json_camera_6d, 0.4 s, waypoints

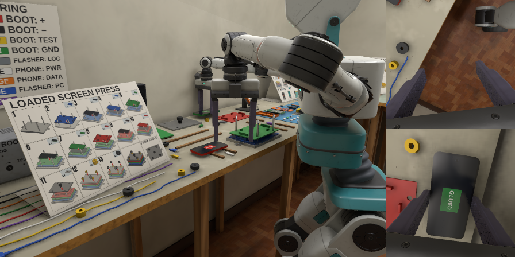R 73 -102 1597, 1 96 28, -71 -19 68, 73. L 117 23 840, 1 96 28, 99 2 -12, 89. Base. Camera 390, -1 -96 -28
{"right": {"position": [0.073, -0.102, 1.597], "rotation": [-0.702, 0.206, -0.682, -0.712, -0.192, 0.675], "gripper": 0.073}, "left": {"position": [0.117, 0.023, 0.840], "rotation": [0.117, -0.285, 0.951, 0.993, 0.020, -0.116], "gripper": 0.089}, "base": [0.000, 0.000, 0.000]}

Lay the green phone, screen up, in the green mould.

{"right": {"position": [0.093, -0.119, 1.470], "rotation": [-0.601, 0.236, -0.764, -0.799, -0.161, 0.579], "gripper": 0.065}, "left": {"position": [0.055, 0.038, 0.786], "rotation": [0.116, -0.285, 0.951, 0.993, 0.019, -0.115], "gripper": 0.089}, "base": [0.000, 0.000, 0.000]}
